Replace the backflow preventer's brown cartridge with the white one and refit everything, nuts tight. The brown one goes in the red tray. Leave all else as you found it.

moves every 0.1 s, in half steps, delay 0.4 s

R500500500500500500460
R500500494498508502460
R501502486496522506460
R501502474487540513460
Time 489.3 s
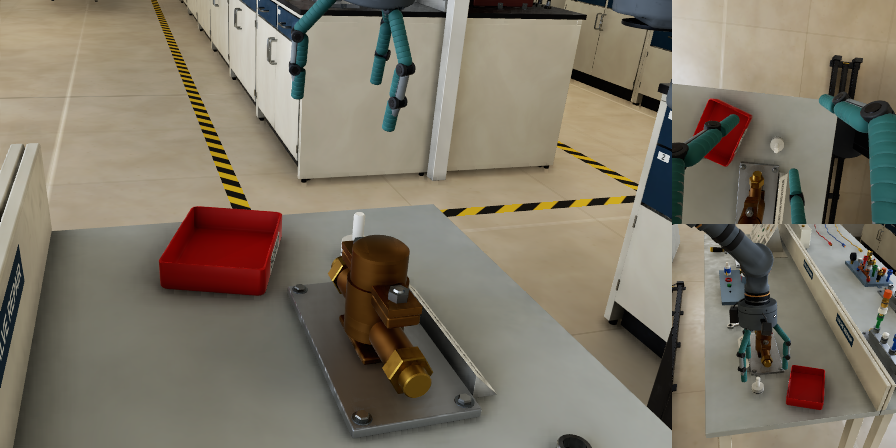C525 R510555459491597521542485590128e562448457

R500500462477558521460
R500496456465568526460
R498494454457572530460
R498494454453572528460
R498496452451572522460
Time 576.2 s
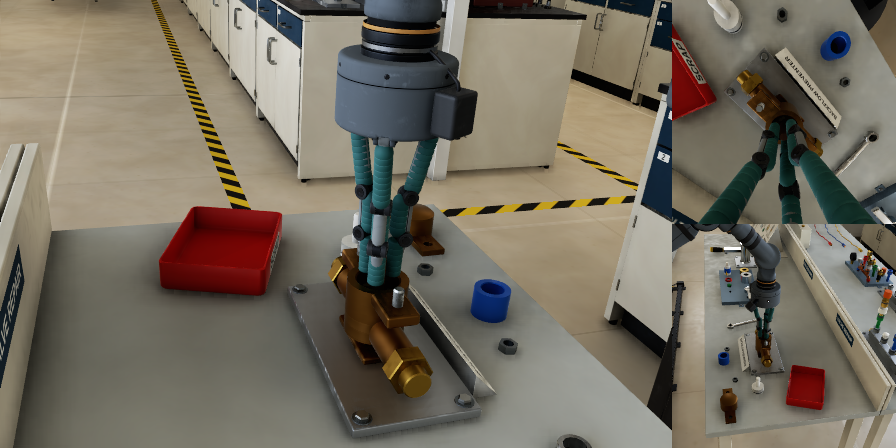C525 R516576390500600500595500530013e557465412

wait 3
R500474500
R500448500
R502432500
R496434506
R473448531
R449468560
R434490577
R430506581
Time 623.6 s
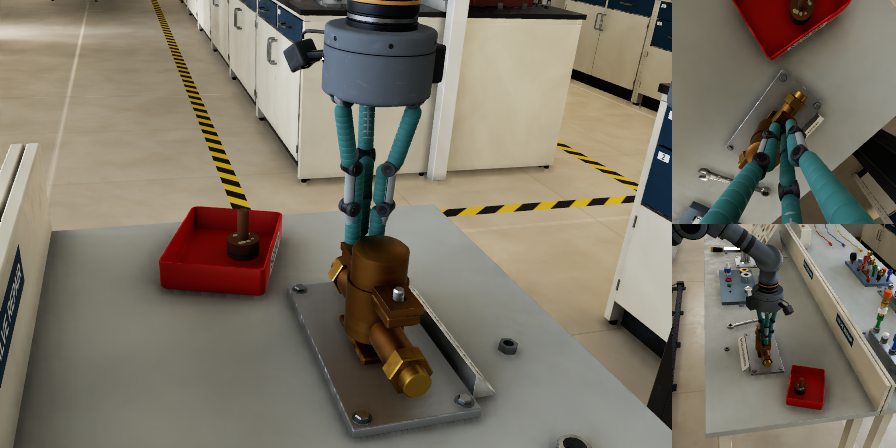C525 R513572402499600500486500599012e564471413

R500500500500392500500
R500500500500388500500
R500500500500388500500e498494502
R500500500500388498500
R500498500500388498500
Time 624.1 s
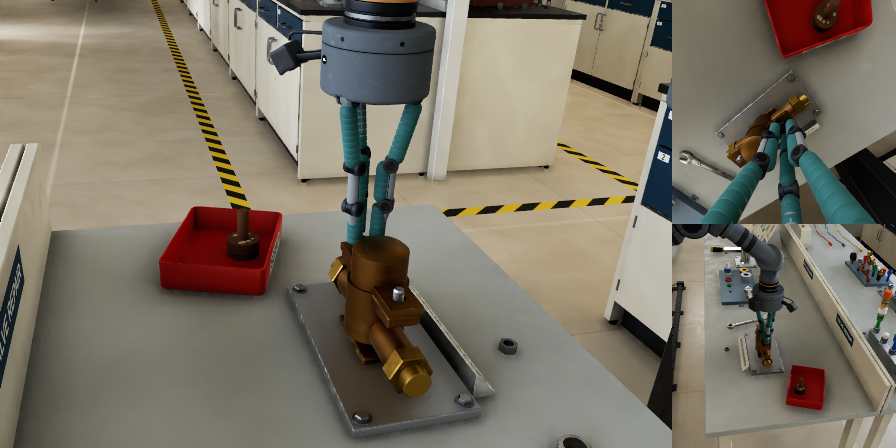C525 R513572402500600500455500589012e563470413

R500500500498388500500
R500502500498388500500
R500500500500388500500
R500500500500388500500
R500500500500390498500
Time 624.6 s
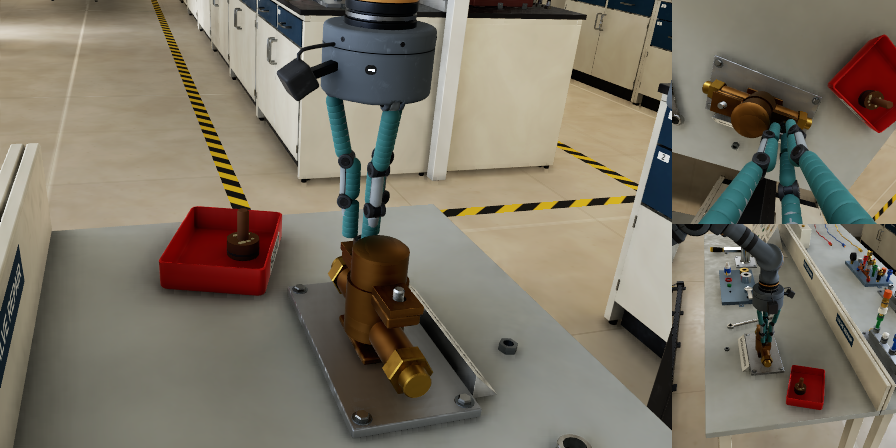C525 R513571402500600501400500506012e562468414

R500500502500388498500
R500500502500388498500
R500500500500388500500
R500500500500388500500
R500500500500388498500
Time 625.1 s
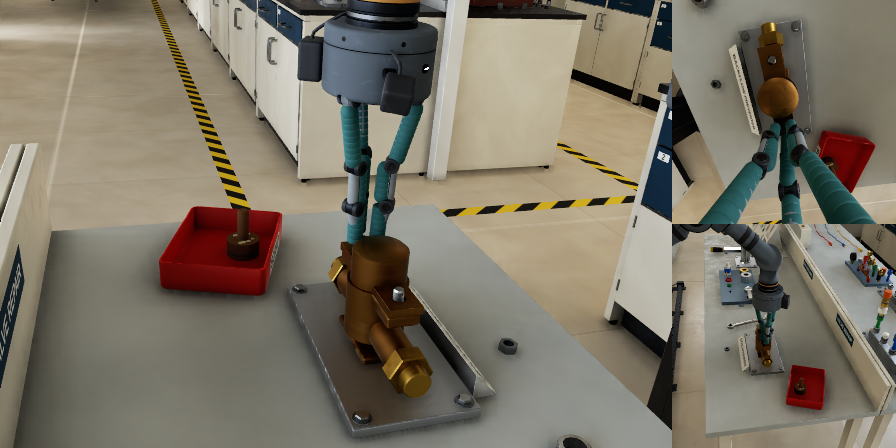C525 R513572402500600500444500417012e560465415

R500500500500388498500
R500500500498388498500
R500500500498388498500e498498504
R500500500500388500500
R500500498500388500500
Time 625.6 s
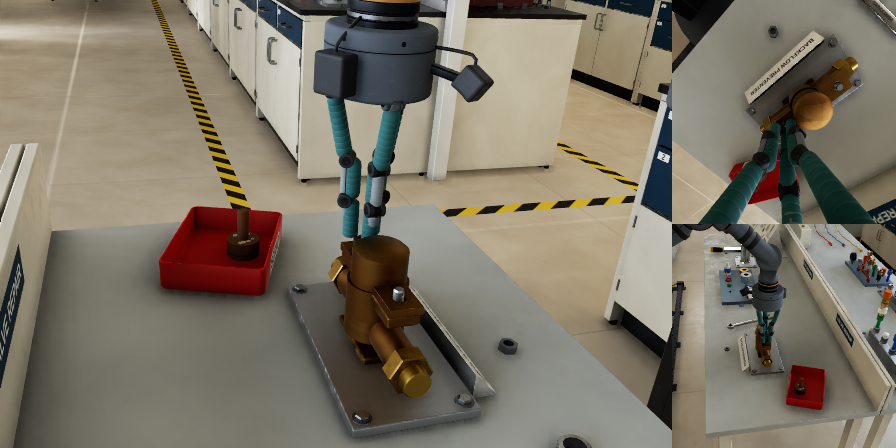C525 R513572402499600501534501406012e558463417

R500500500500388500500
R498500502500388498500
R500500500500388498500
R500502498500388500500
R502502500500388500500
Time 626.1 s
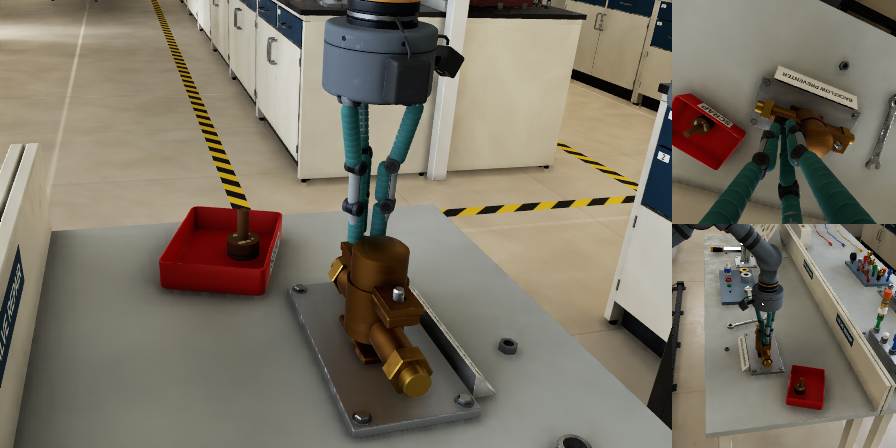C525 R513571402500600500600500493012e557462418

R500500500500396500500
R500500500500434500500
R500500500
hold
hold
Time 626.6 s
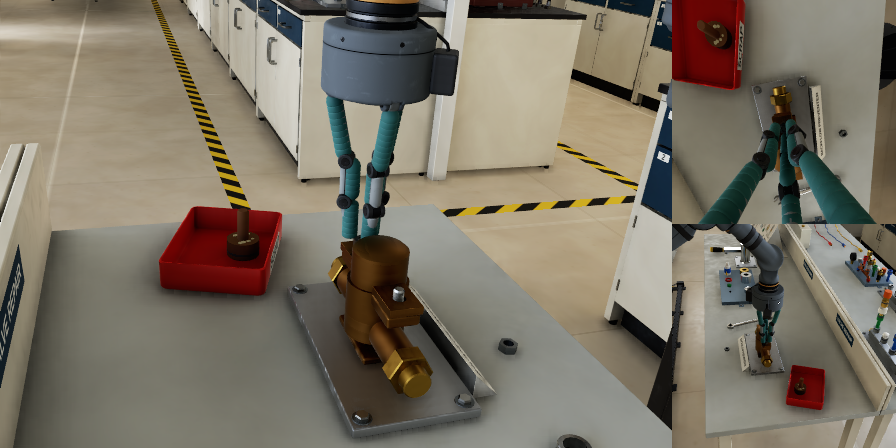C525 R513572402500600500564500576012e555462421

R500508500
R500516500500508500500
R500514500500546500500
R500514500500588498500
R500514500500610498500
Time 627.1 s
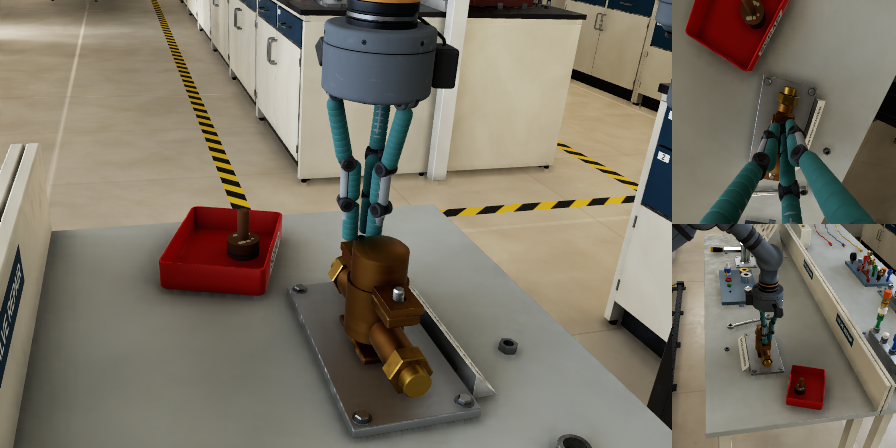C525 R513572402500600500530500595012e555461421

R500514500500614500500
R500514500500614500500
R500514500500614500500
R500512500500614498500
R500512500500612498500e505512488
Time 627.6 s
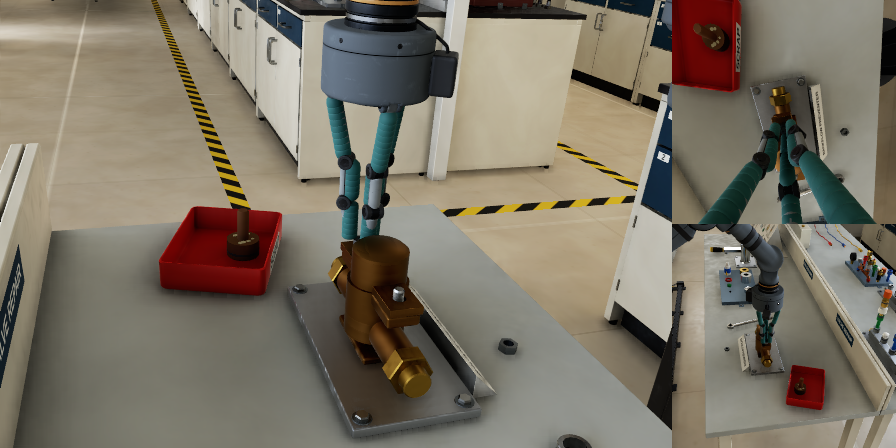C525 R513572402500600500575500567012e555462420

R500512500500614500500e507512486
R500512500500614500500
R500512500500614500500
R500512500500614500500
R500512500500614500500
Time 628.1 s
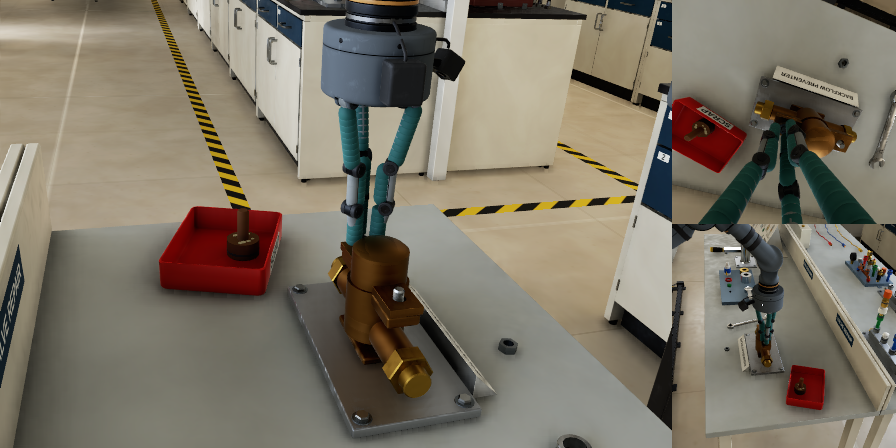C525 R513572402500600500595500469012e557463418

R500512500500614500500
R500512500500614498500
R500512500500614498500
R500512500500614500500
R500512500502614500500
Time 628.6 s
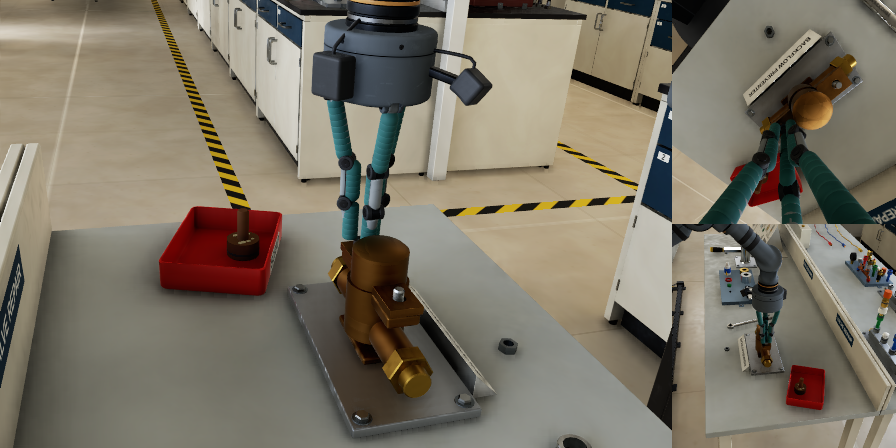C525 R513572402499600500531500405012e559464416

R500512500502614500500
R500512500500614500500
R500512500500614500500
R500512500500614500500e508520492
R500512500500614500500
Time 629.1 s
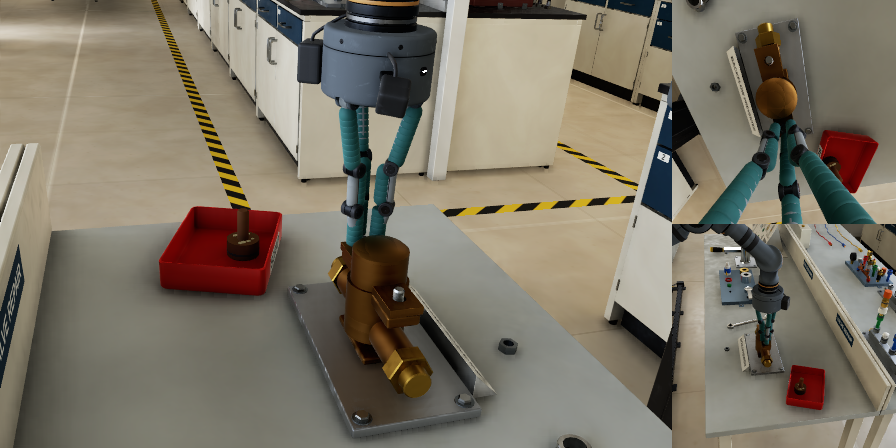C525 R513572402500600500426500433012e560466415

R500512500502614500500
R500512500502614500500
R500512500500614500500
R500512500500614500500
R500512500500608500500
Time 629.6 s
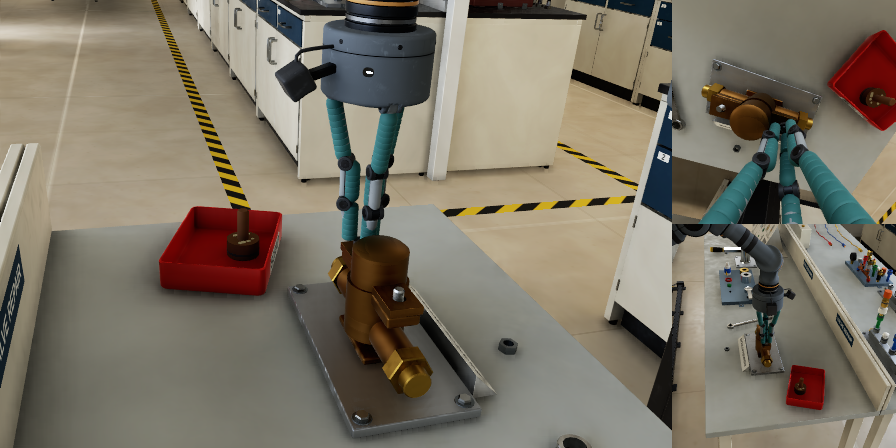C525 R513572402500600499405500530012e562469414

R500512500500568500500
hold
hold
hold
R500504500
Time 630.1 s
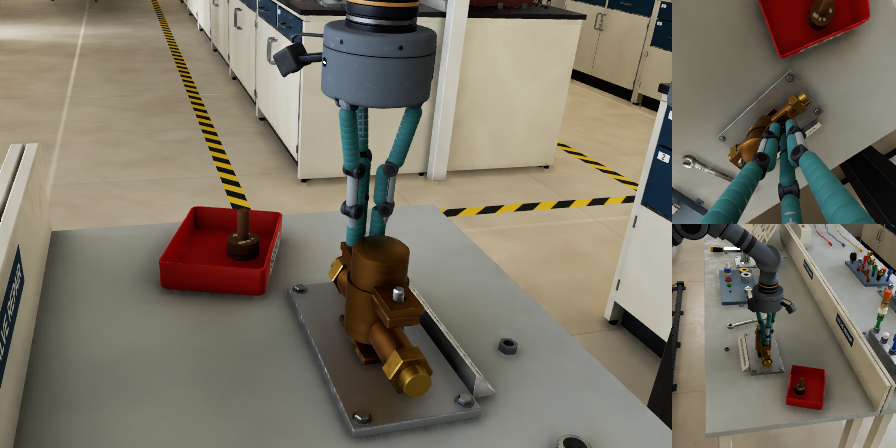C525 R513572402499600500477500597012e564472413

R500498500502494498500
R500496500502458498500
R500498500500418500500
R500500500498398500500
R500500500498394500500
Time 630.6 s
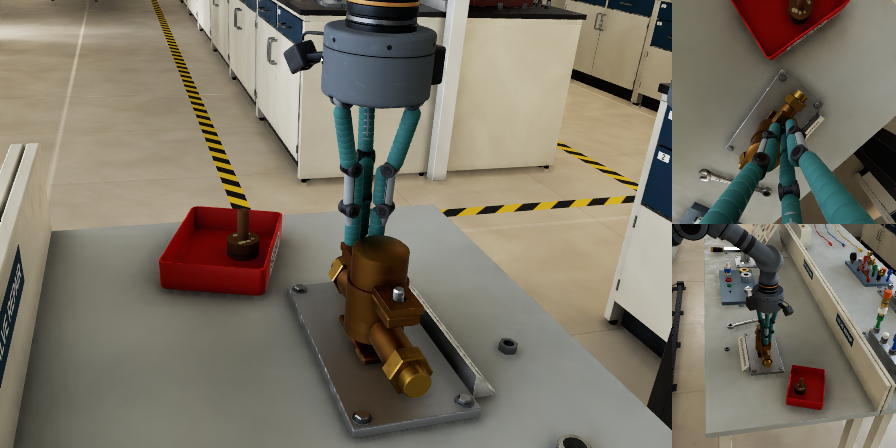C525 R513572402499600500487500599012e564472413

R498500500500392500500
R500500500500394500500
R502500500500394500500
R500500500500394498500
R500500500500394498500
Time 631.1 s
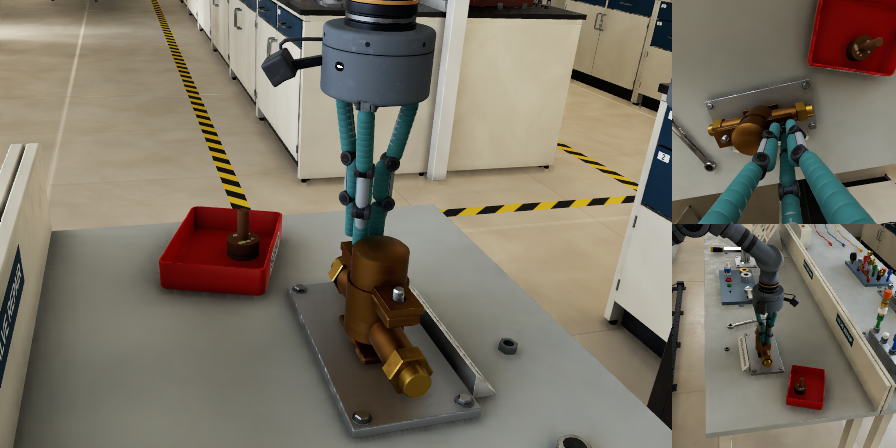C525 R513572402500600500420500560012e563469414

R500500500500394498500
R500500500498394500500e498496504
R500500500498394500500
R500500500500394500500
R500500500500394500500
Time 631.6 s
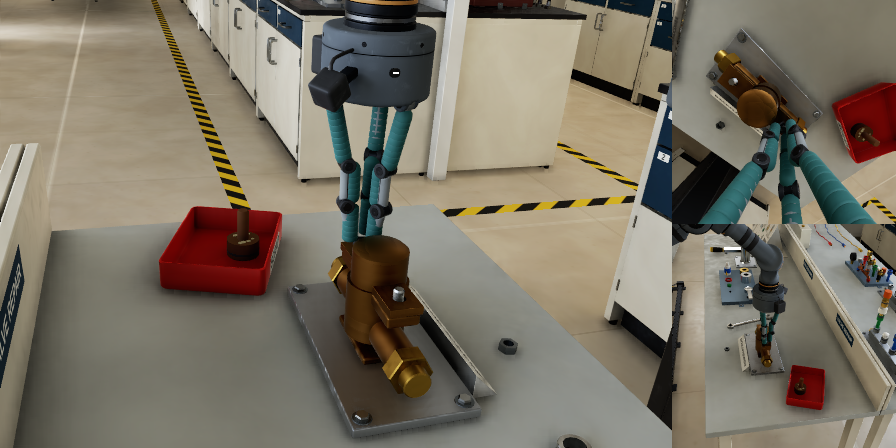C525 R513572402500600501406500466012e561467414

R500500502500394498500
R500500500500394498500
R500500500500394500500
R500500500500394500500
R500500500500394498500
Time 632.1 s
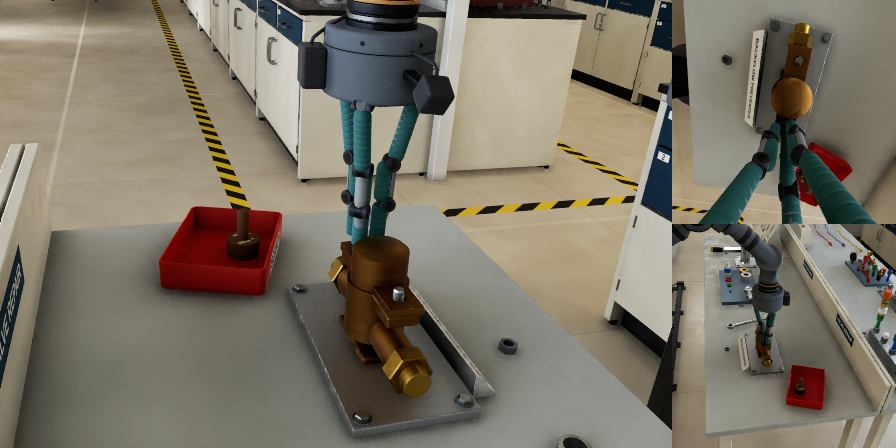C525 R513572402500600500468500405012e560465415

R500500500500394498500
R500500500500394498500
R500500500500394500500
R500500500498394500500
R500500500500394498500
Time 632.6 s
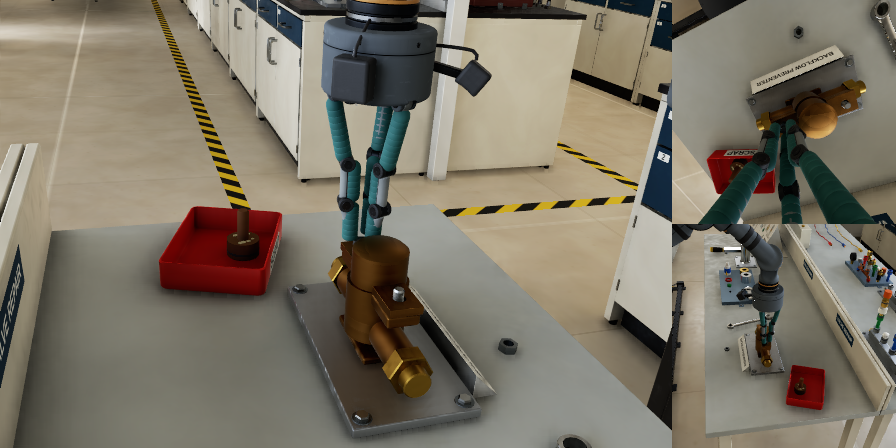C525 R513572402500600500569500428012e558463417

R500500500500394498500
R500502500500394500500
R500500500500394500500
R500500500500400498500
R500500500500438498500
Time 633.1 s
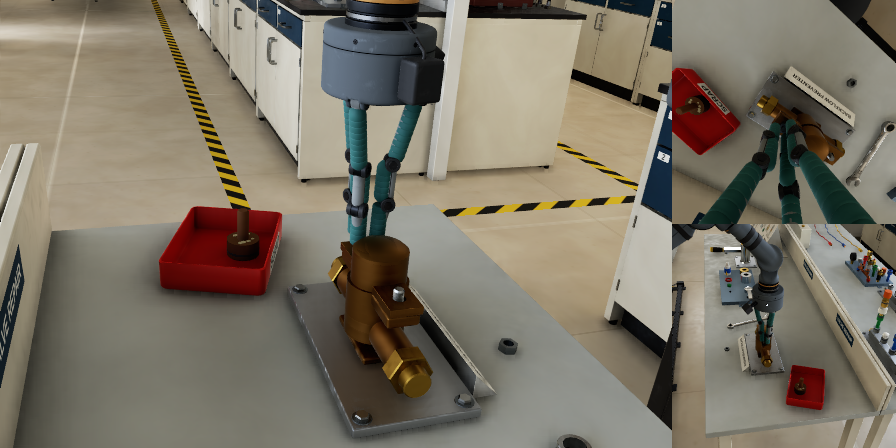C525 R513572402500600500598500518012e556462419

R500502500500478500500
R500500500
hold
hold
R500508500
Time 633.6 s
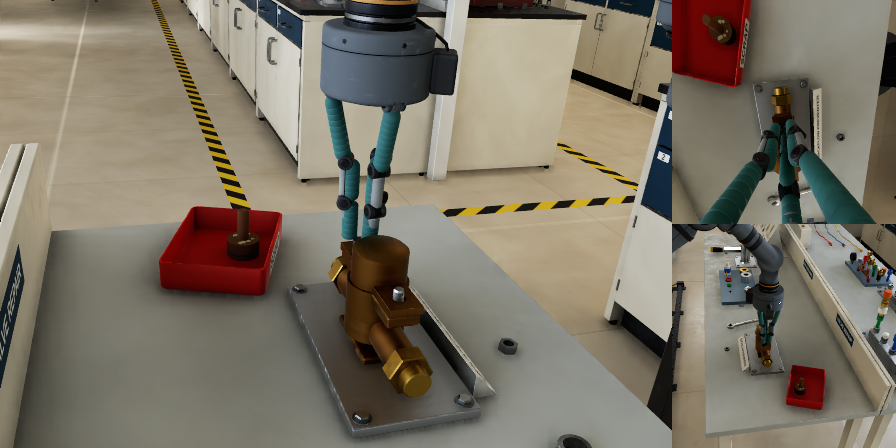C525 R513572402500600500558500581012e555462421

R500514500500508500500
R500512500500542500500
R500512500500578500500e505508488
R500512500500596500500
R500512500500602500500
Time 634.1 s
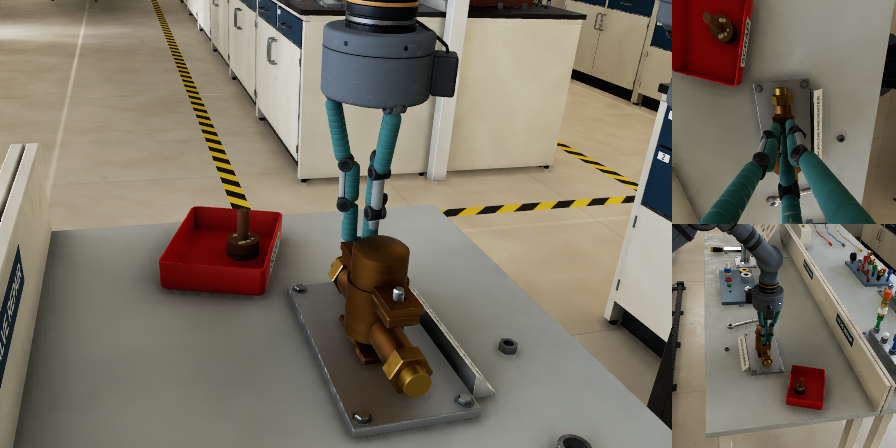C525 R513572402500600500558500581012e555462421

R500512500500602498500
R500512500500602498500
R500512500500602500500
R500512500500602500500
R500512500500602500500
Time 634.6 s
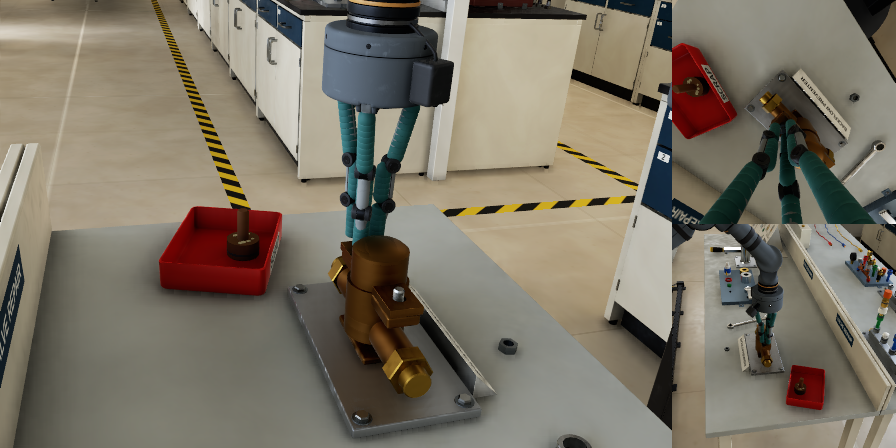C525 R513572402499600500598501519012e556462419

R500512500500602500500
R500512500500602500500
R500512500500602498500
R500512500500602498500
R500512500500602500500
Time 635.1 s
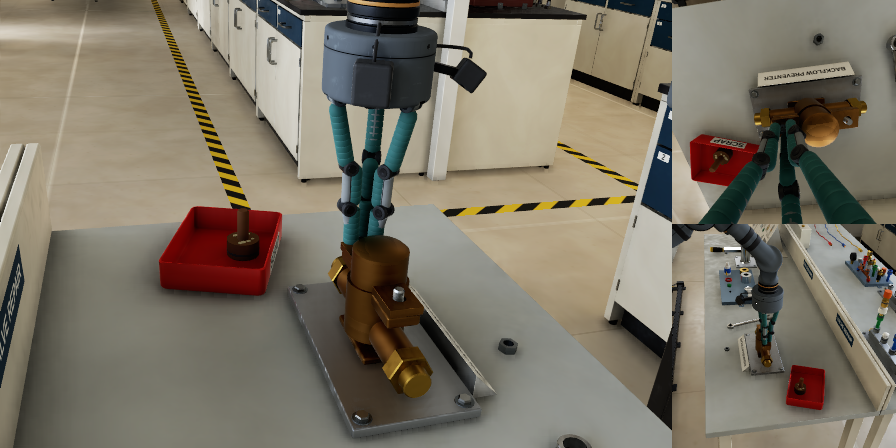C525 R513573402499600500574500432012e557463418

R500512500500602500500
R500510500500594500500
R500512500500560500500
hold
hold
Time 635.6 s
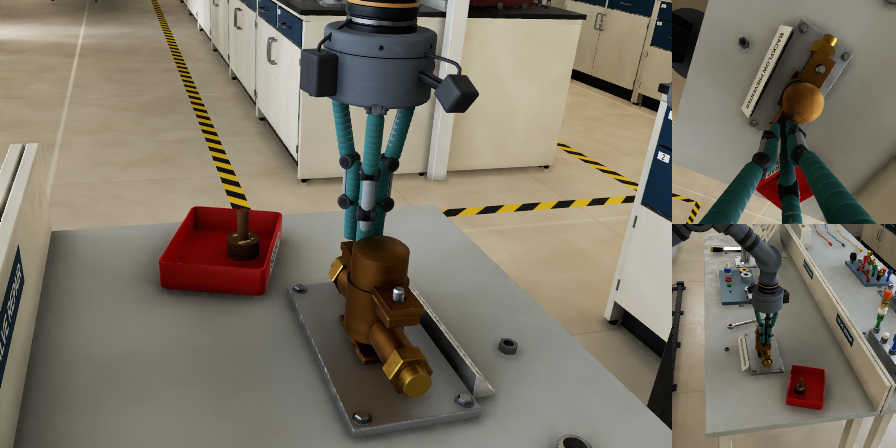C525 R513573402499600500489500401012e559465416

R500510500502502498500
hold
hold
R500504500
R500498500500500500512e504500498
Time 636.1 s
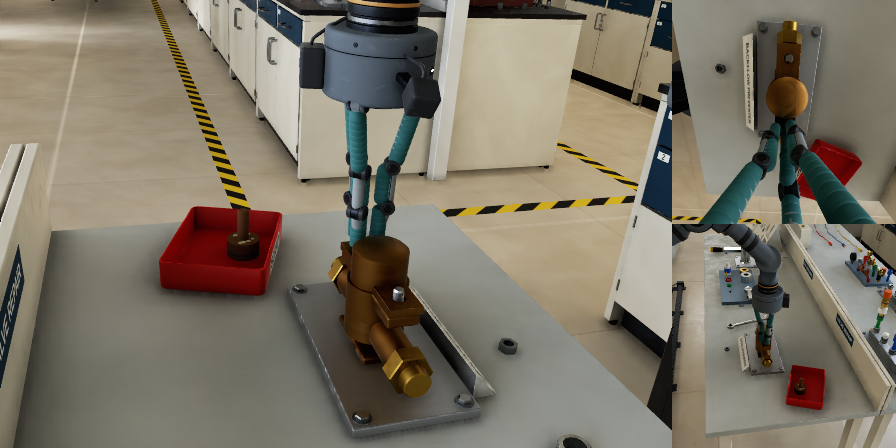C525 R513573402499600499455499411012e559465416

R500496500e506502496
hold
hold
R500502500
R500506500
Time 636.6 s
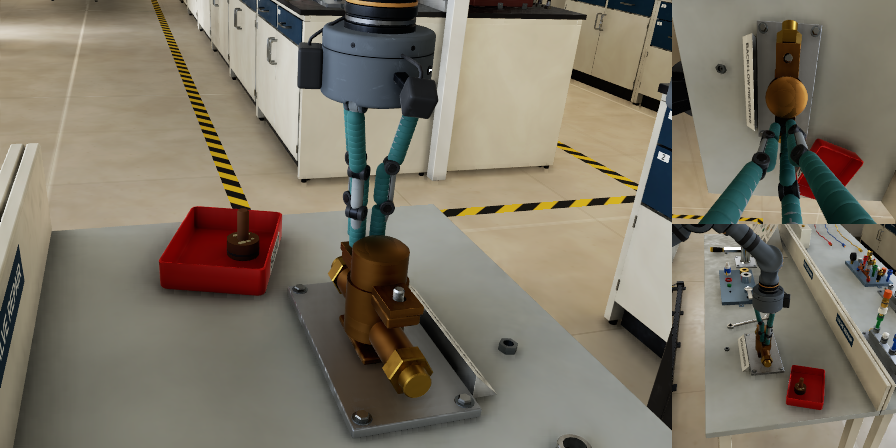C525 R513572402500600500455500411014e560465416

R500510500
R500510500
R498506500
hold
hold
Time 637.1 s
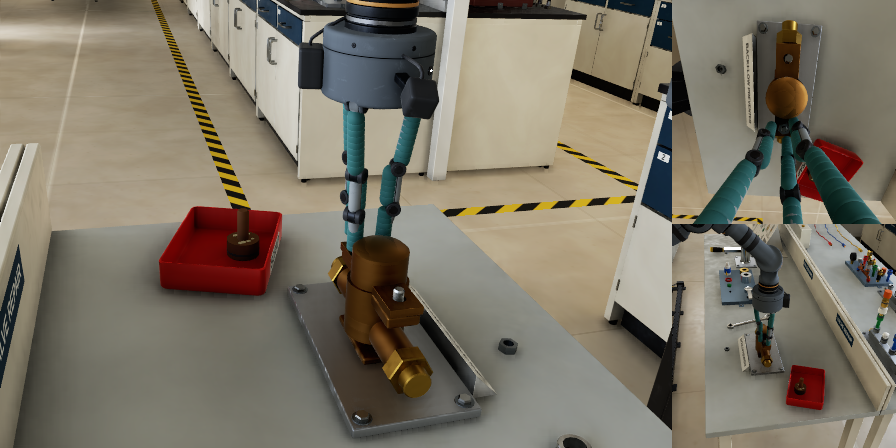C525 R513572402500600500455500411024e560466415

R500500500500500500476
hold
hold
hold
hold
hold
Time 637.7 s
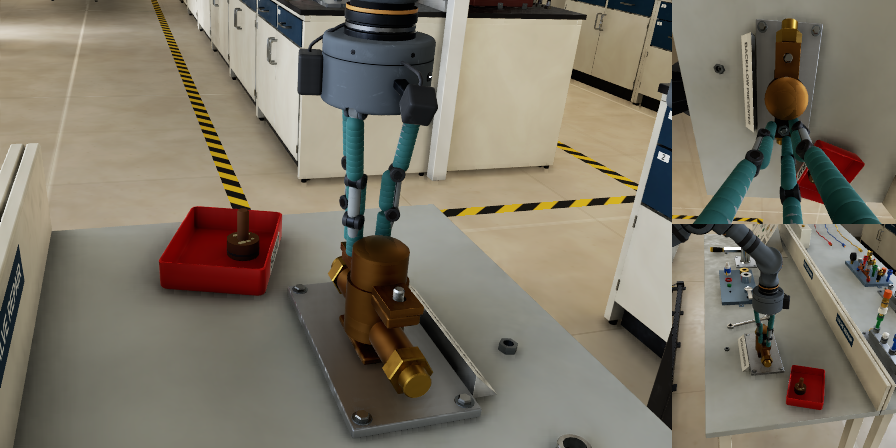C525 R513574402500600500455500411024e559467415

hold
hold
R500500500500514500500
R500500500500528500500
R500500500500534500500
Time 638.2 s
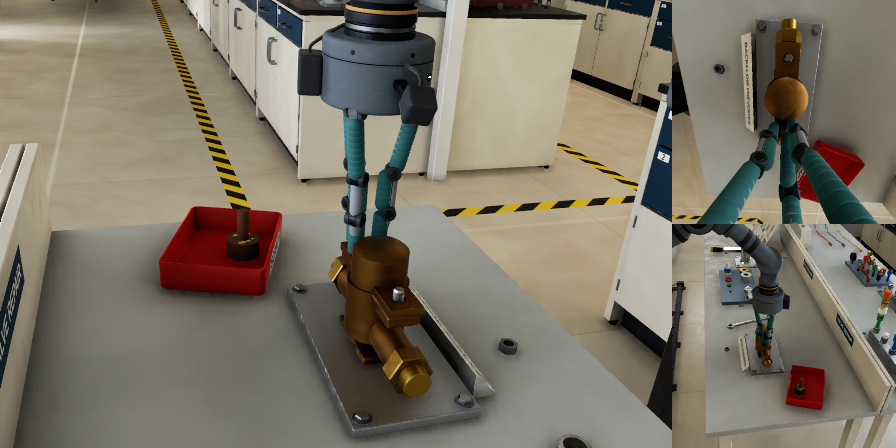C525 R513574402500600500455500411016e559467415

R500500500500536500500
R500500500500536500500
R500500500500536500500
R500500500500538500500
R500500500500538500500
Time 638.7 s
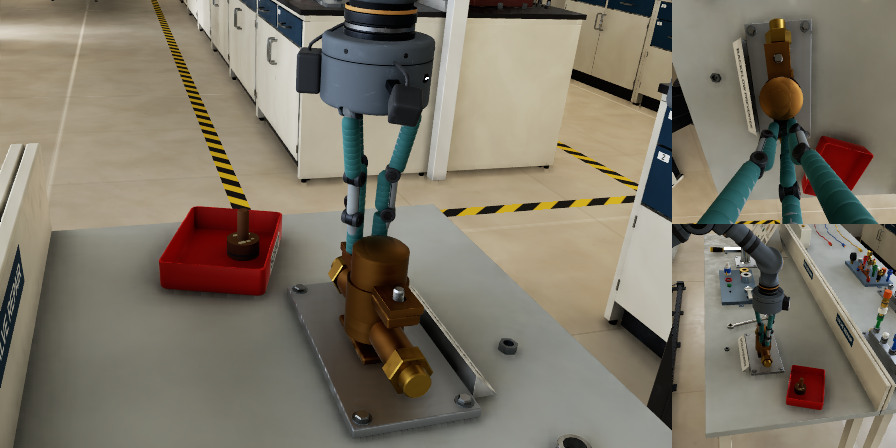C525 R513574402500600500441500419016e560467415

R500500500500538500500
R500500500500536502500
R500500500500524502500
R500500500500512500500
hold
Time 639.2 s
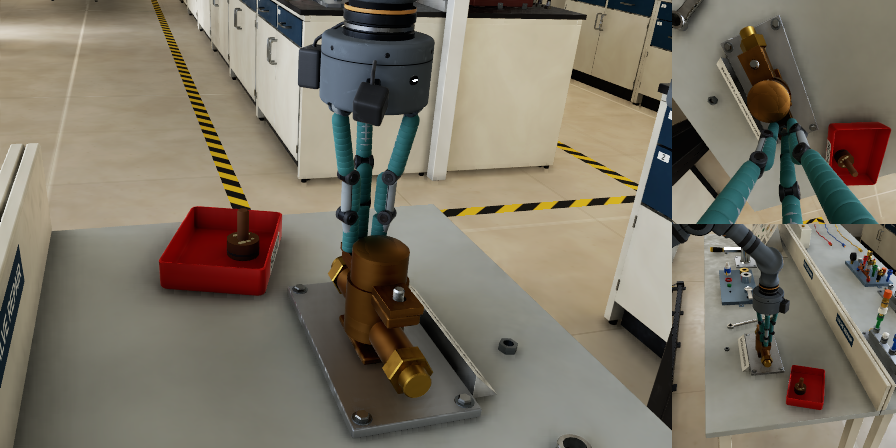C525 R513574402500600500419500441016e560468415

hold
R500500500500504500510
R500500500500504500506
hold
hold
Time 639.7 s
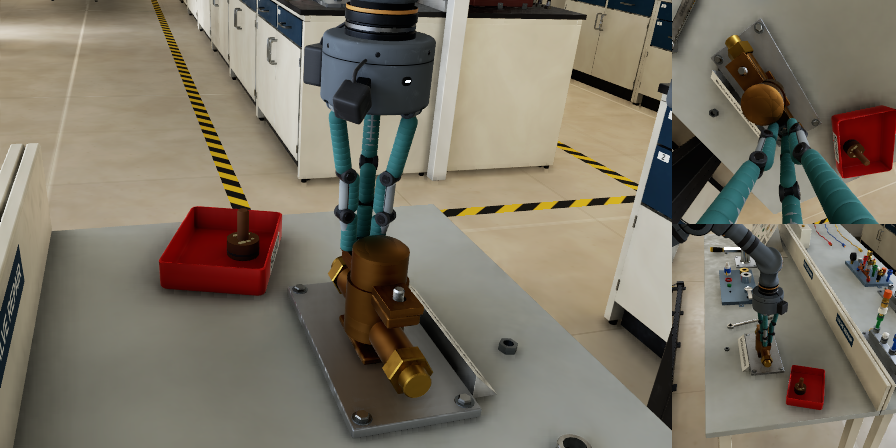C525 R513574402500600500411500454017e560468415

hold
hold
R502470498500494500500
R508442498500484502500
R522444495500458508500
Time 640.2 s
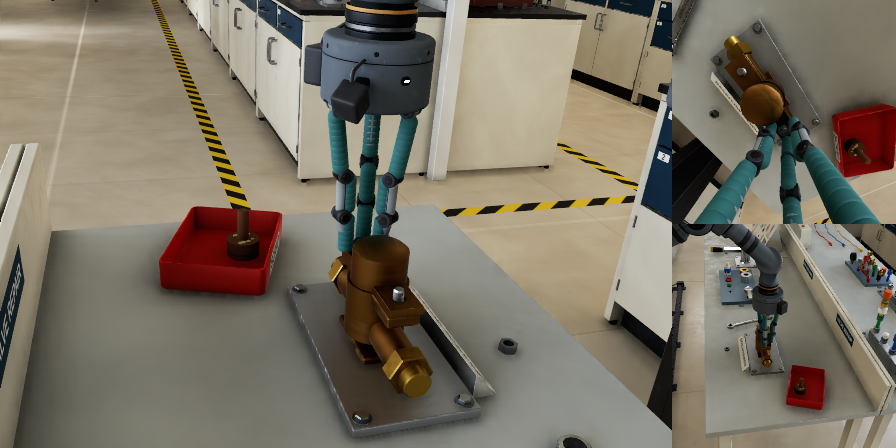C525 R513574402500600500410500456023e560468415

R535466490499432514513
R539480486501420522500
R539488488503418526500
R539492490505420528500
R537494490509420526500
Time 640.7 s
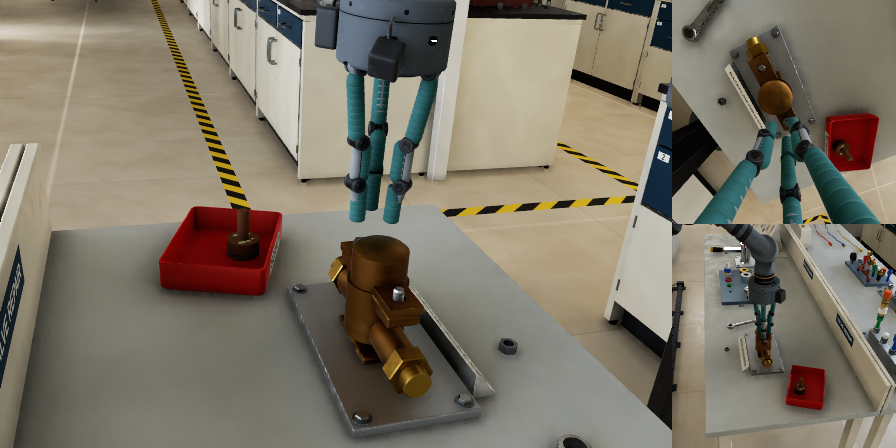C525 R516564401495600499422496437023e566461415

R537500490515418523500
R537506488519418517500
R537512490522418511500
R534516492524418509500
R532520492524418507500
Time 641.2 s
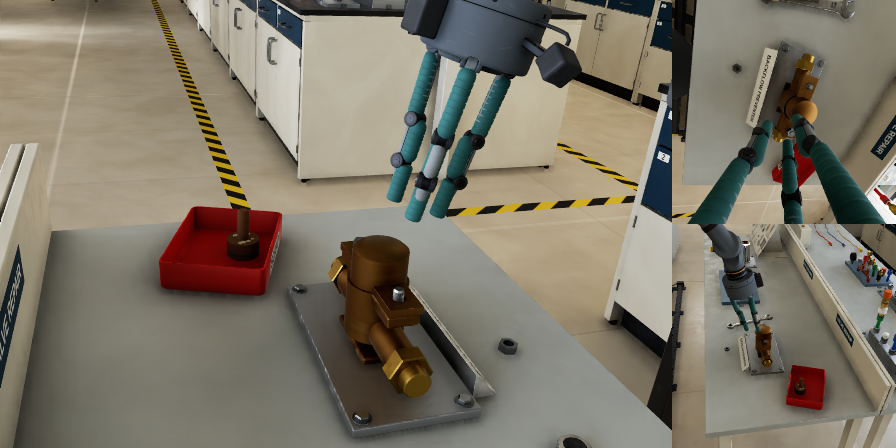C525 R526562398473596492490489401036e583449415

R532524492524420505500
R532528492524420503500
R532532492524418501500
R530536491524418495500
R528538493525420489500
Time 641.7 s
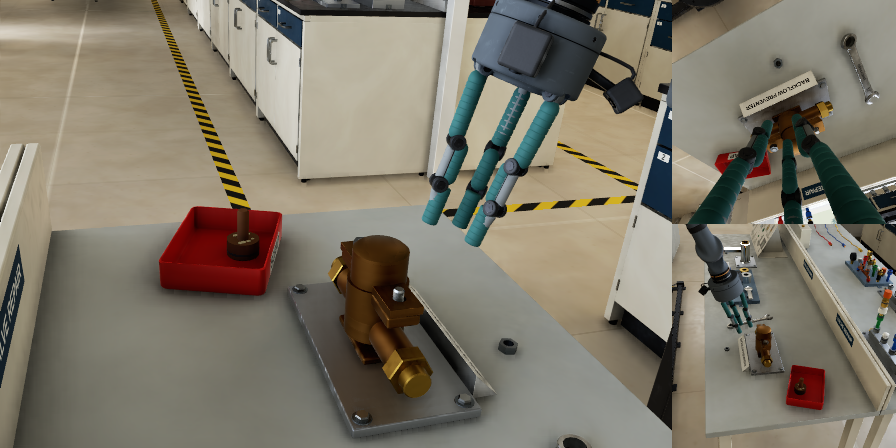C525 R535566395470595490562511422036e587446415

R526538497523426485500e450518490
R526538499521430481500e452524490
R530540495517428479500e453530488
R530542493513422479500e457534484
R524542495509430484500
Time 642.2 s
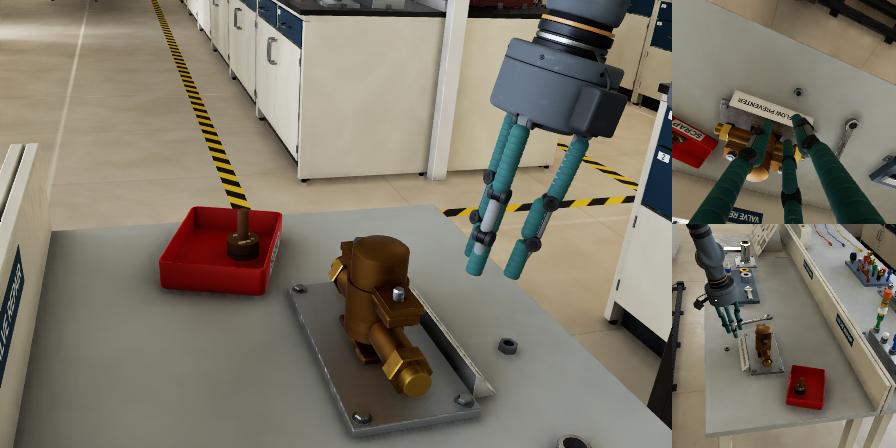C525 R543575393481598493598519490036e581448411

R518542495504448492500
R510530496500470496500
hold
hold
R500498500500500502500
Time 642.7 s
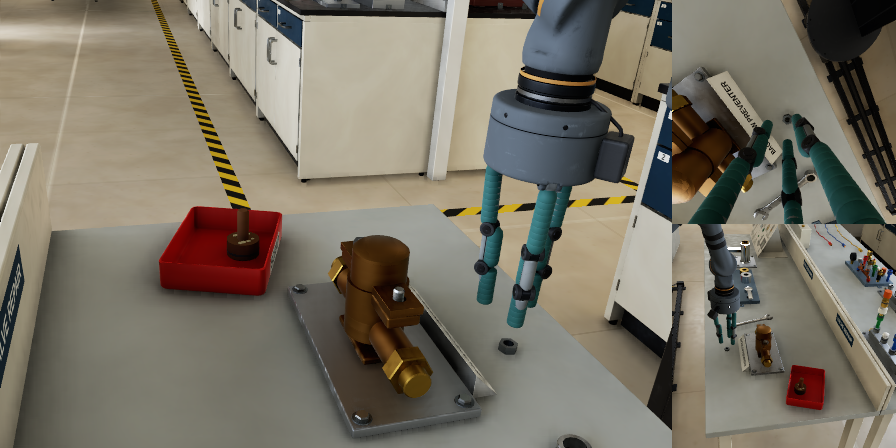C525 R550586392499600500585501553036e569456407

hold
hold
R500518500500508500491
R500534498500514500500
R500538498500510500500
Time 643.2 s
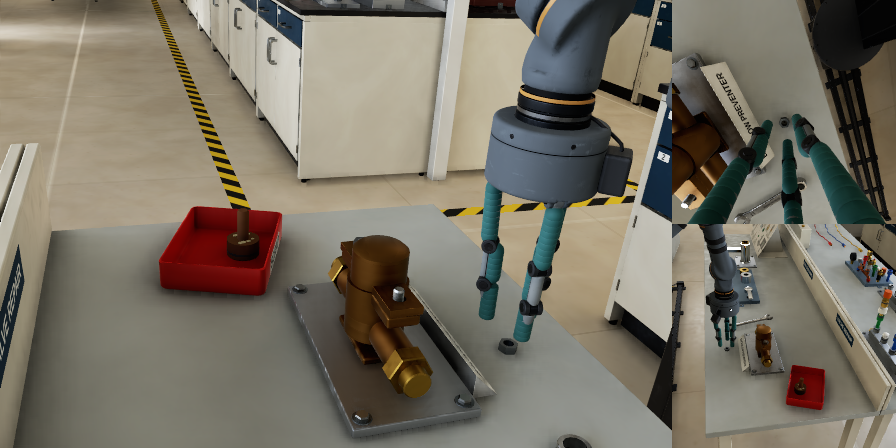C525 R551589392500600500580500560036e567459405

R500528498500504500500
R500514500
hold
hold
R502500500500500500485
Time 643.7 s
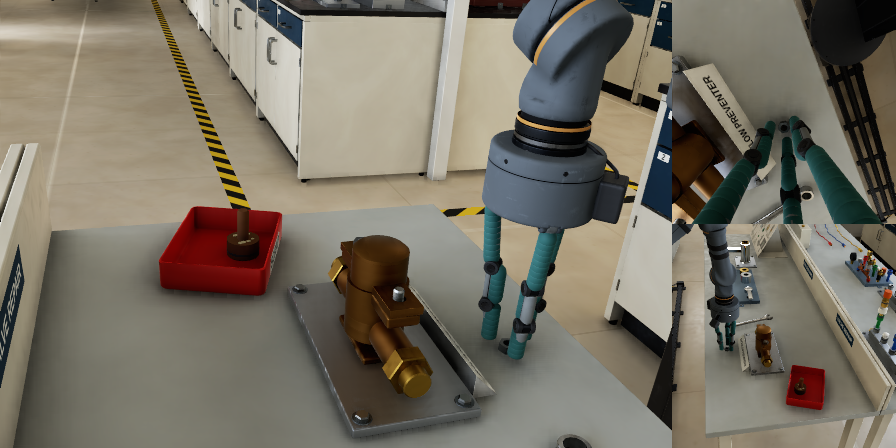C525 R551595392500600500584500555027e565464402

hold
R500500500
hold
hold
hold
R500500500500500500494
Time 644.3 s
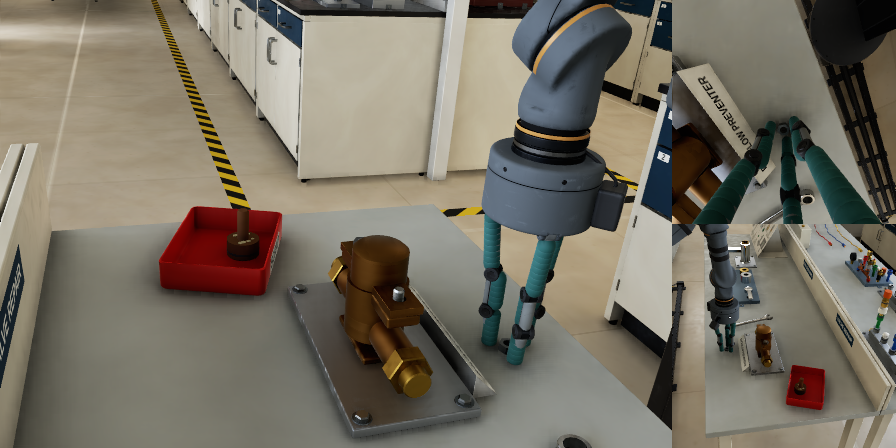C525 R551596392500600500584500554023e564465402

hold
hold
hold
hold
R500474500
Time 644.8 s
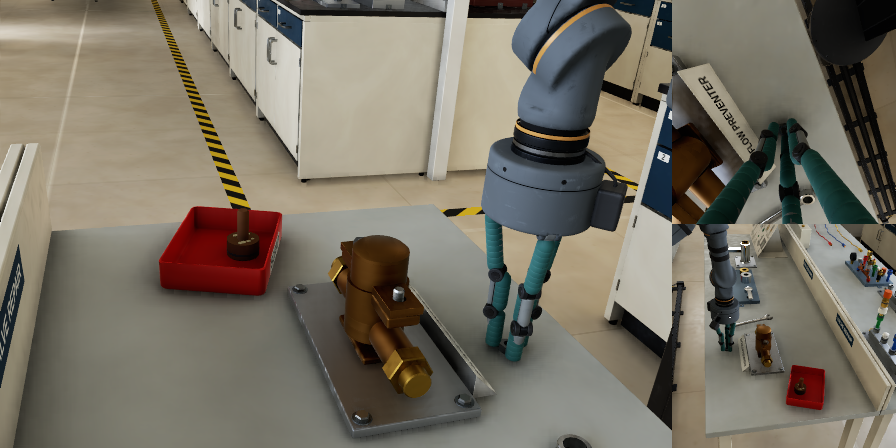C525 R551596392500600500584500554016e564465402

R496446498500498500500
R482428493500488500500
R465426486500480498500
R451428480500474498500
R441432473500472500500
R437434471500472500500
R435438471500472500500
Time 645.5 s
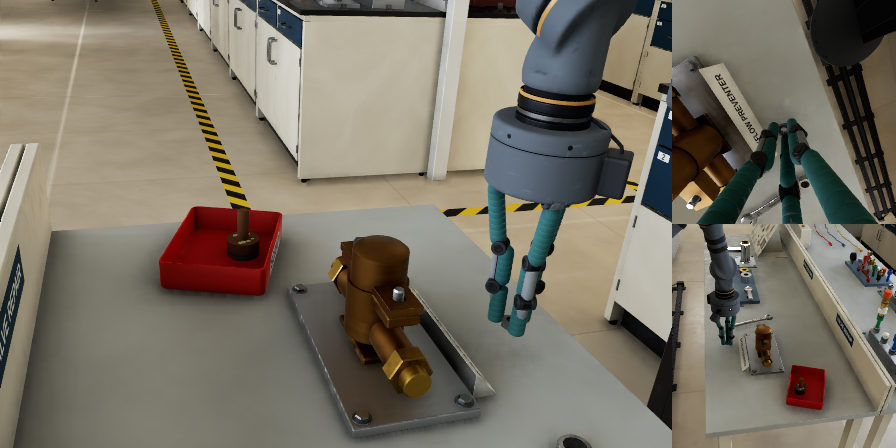C525 R550586391499600500582501557016e568458406

R427454469500472500500
R424470466500472500500
R433490471500476500500
R451506478500484502500
R473508489
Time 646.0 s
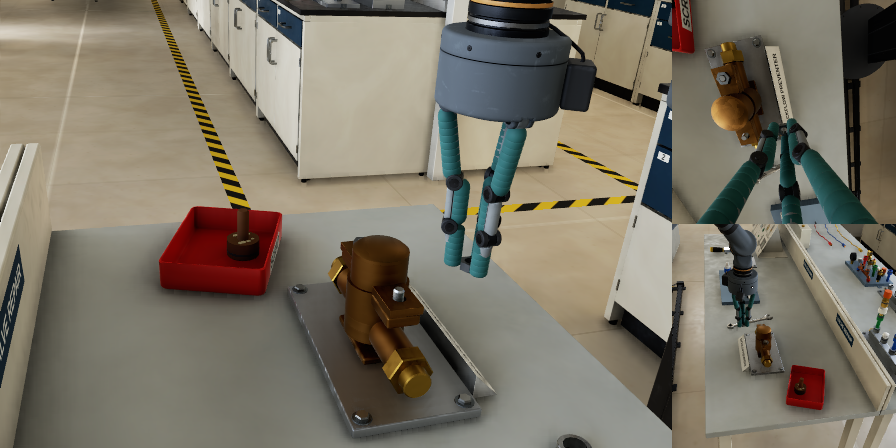C525 R535568384500600500565500576016e569454411

R490502496498498502500
hold
hold
R500518500
R500536500
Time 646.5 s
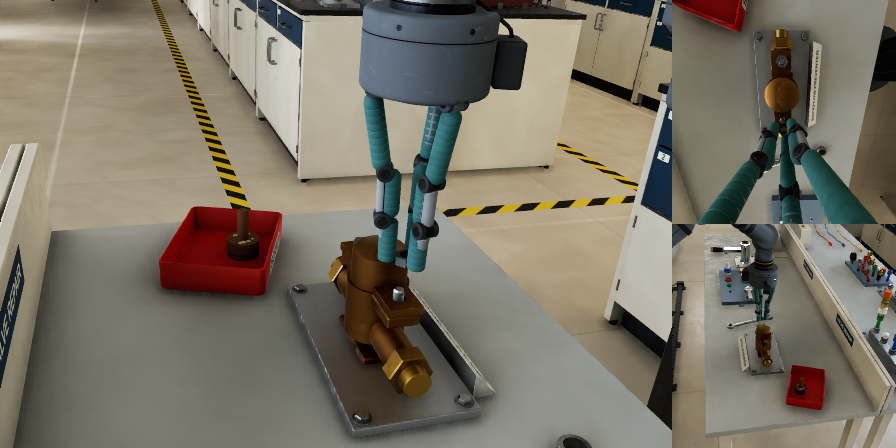C525 R521565378501600501551499586016e562462409

R500536500
R500524500
R500516500
R500514500
hold
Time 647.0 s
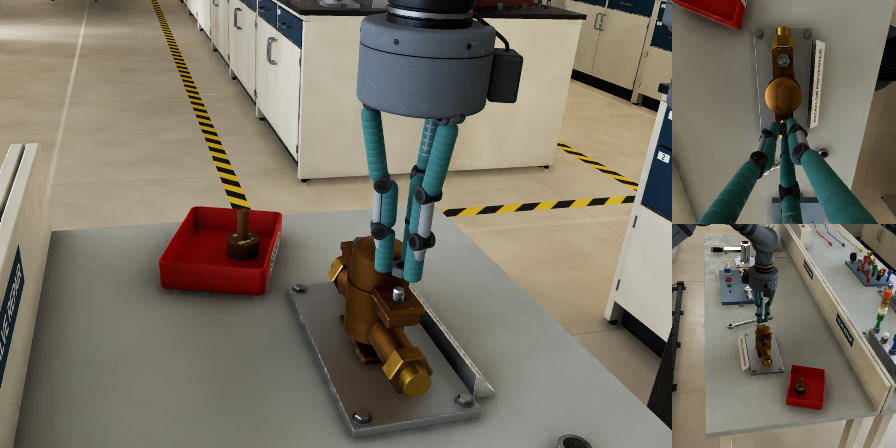C525 R520569378500600500551500586016e561464408

R500506500
hold
hold
R500506500500516500500
R500506500500532500500
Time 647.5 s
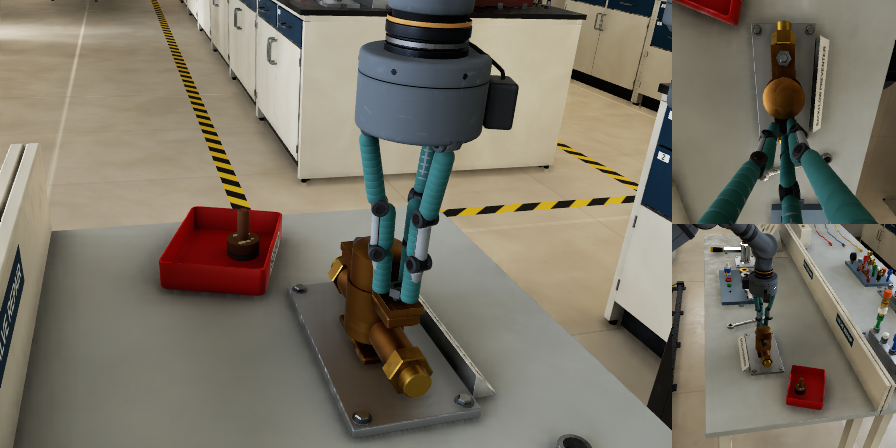C525 R520573378500600500551500586016e559466407

R500506500500538500500
R500506500500538500500
R500506500500538500500
R500506500502538500500
R500506500502540500500
R500506500500540500500
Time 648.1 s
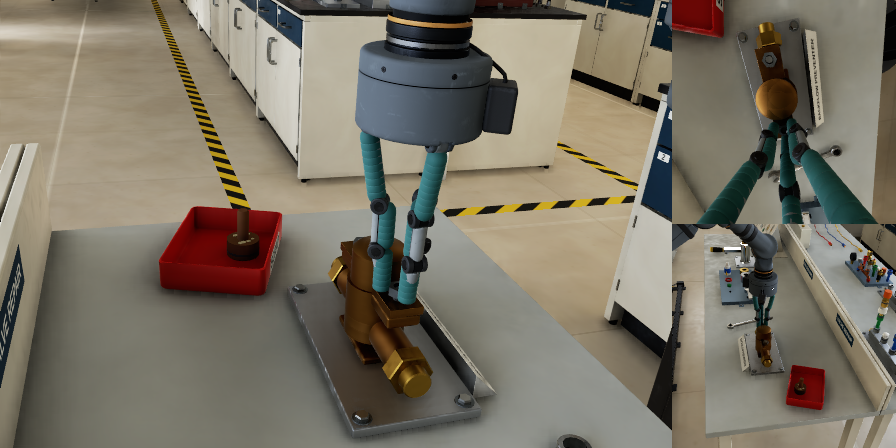C525 R520573378500600500568501573016e560466407

R500506500500538500500
R500506500500536500500
R500506500500524500500
hold
hold
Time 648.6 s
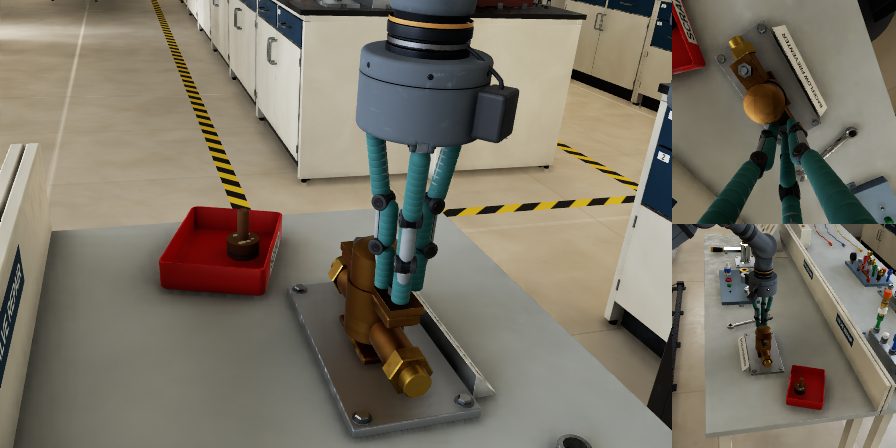C525 R520573378499600500590501544016e560466406

R500502500500500498510
R500500500500500498504
R500494500
R500490500
R500490500
